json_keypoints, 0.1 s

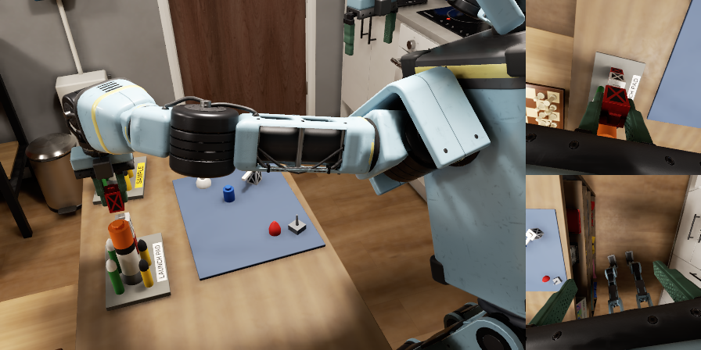R 432 2 344, 0 0 -100, 0 -100 0, 110. L 446 663 171, -1 2 -100, -28 -96 -2, 29. Base. Camera -395 772 768, 71 -39 -58, -52 -85 -6
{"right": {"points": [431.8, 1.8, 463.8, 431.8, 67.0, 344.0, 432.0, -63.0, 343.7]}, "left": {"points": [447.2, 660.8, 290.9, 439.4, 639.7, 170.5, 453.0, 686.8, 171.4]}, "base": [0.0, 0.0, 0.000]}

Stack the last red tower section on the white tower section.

{"right": {"points": [431.5, 2.1, 463.5, 431.6, 67.3, 343.6, 431.7, -62.7, 343.4]}, "left": {"points": [446.9, 659.7, 288.0, 443.3, 652.5, 167.9, 448.8, 671.7, 168.2]}, "base": [0.0, 0.1, 0.000]}
